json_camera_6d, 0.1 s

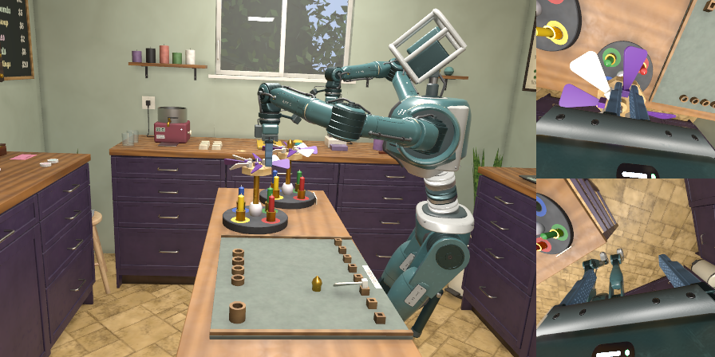R 260 -220 1865, -4 97 24, 24 -23 94, 110. L 1 -51 1379, -3 97 25, 5 25 -97, 14. Base. Camera 1368, 4 -97 -24
{"right": {"position": [0.260, -0.220, 1.865], "rotation": [-0.969, -0.099, 0.227, 0.244, -0.226, 0.943], "gripper": 0.110}, "left": {"position": [0.001, -0.051, 1.379], "rotation": [0.998, 0.019, 0.053, 0.046, 0.249, -0.967], "gripper": 0.014}, "base": [0.000, 0.000, 0.000]}

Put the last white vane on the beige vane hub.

{"right": {"position": [0.260, -0.220, 1.865], "rotation": [-0.969, -0.099, 0.227, 0.244, -0.226, 0.943], "gripper": 0.110}, "left": {"position": [0.003, -0.068, 1.372], "rotation": [0.997, 0.023, 0.067, 0.060, 0.248, -0.967], "gripper": 0.026}, "base": [0.000, 0.000, 0.000]}
